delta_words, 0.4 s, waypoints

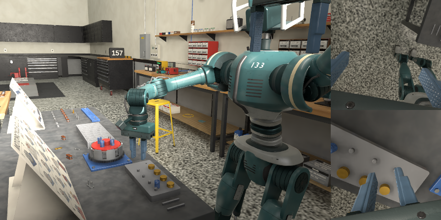R -91 374 864, 0 100 0, -92 0 38, 28. L 206 -6 478, 0 100 0, -46 0 89, 110. Base. Camera 1355, 0 23 97, 100 -1 0

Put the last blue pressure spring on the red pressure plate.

R right 67 down 16 near 82 ccw 5 L right 0 B500500500
